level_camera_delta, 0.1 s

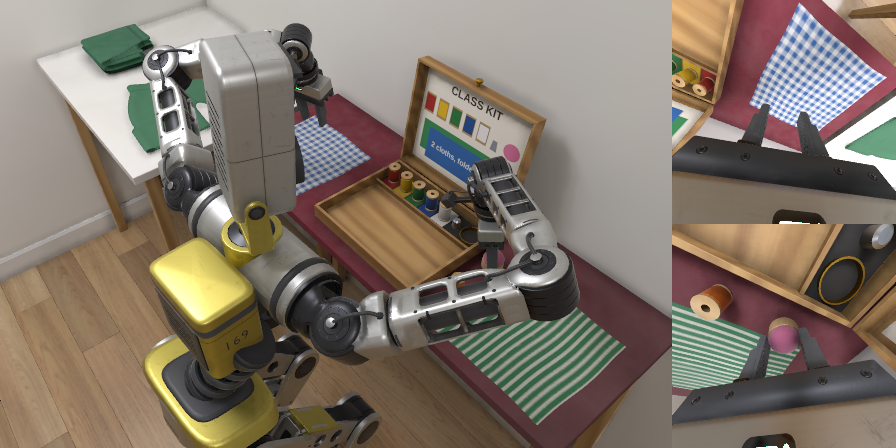R 296 884 793, 17 99 -4, 24 0 97, 41. L -73 772 1133, 12 98 16, -82 0 57, 40. Base. Camera 934, -2 70 71, 100 3 0

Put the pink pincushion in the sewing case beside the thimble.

R494465524499502499495 L500500500 B500500500
